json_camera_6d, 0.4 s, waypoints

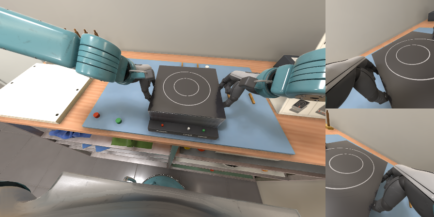R 204 -42 388, -26 50 83, 18 -81 55, 38, tips 8 12 123, 12 88 125, 7 44 73. L -37 -67 411, 29 57 77, -11 82 -56, 39, tips 9 -11 124, 12 -86 125, 6 -44 73. Base. Camera 392, 0 -57 -82
{"right": {"position": [0.204, -0.042, 0.388], "rotation": [-0.949, -0.291, -0.123, 0.178, -0.815, 0.551], "gripper": 0.038, "thumb": [0.008, 0.012, 0.123], "index": [0.012, 0.088, 0.125], "middle": [0.007, 0.044, 0.073]}, "left": {"position": [-0.037, -0.067, 0.411], "rotation": [0.949, -0.080, -0.304, -0.111, 0.820, -0.561], "gripper": 0.039, "thumb": [0.009, -0.011, 0.124], "index": [0.012, -0.086, 0.125], "middle": [0.006, -0.044, 0.073]}, "base": [0.000, 0.000, 0.000]}

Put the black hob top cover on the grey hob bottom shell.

{"right": {"position": [0.195, -0.031, 0.402], "rotation": [-0.944, -0.284, -0.166, 0.144, -0.811, 0.566], "gripper": 0.038, "thumb": [0.015, 0.011, 0.124], "index": [0.015, 0.084, 0.125], "middle": [0.007, 0.044, 0.073]}, "left": {"position": [-0.027, -0.058, 0.418], "rotation": [0.947, -0.051, -0.316, -0.145, 0.810, -0.568], "gripper": 0.039, "thumb": [0.016, -0.009, 0.125], "index": [0.015, -0.083, 0.125], "middle": [0.006, -0.043, 0.073]}, "base": [0.000, 0.000, 0.000]}
